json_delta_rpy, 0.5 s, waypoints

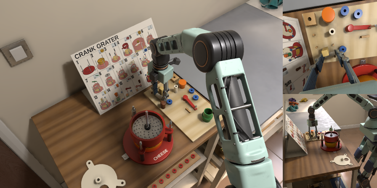R 587 -183 43, 0 0 -100, -99 -13 0, 49. Base. Camera 48 268 889, 54 -35 -77, -59 -81 -5

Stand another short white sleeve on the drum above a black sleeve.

{"arm": {"position": {"x": 0.7, "y": -0.1, "z": -1.3}, "rotation": {"roll": 0.0, "pitch": -0.1, "yaw": 0.0}, "grip": 0.27}, "base": {"forward": 0.0, "left": -0.1, "turn_left": 0.0}}
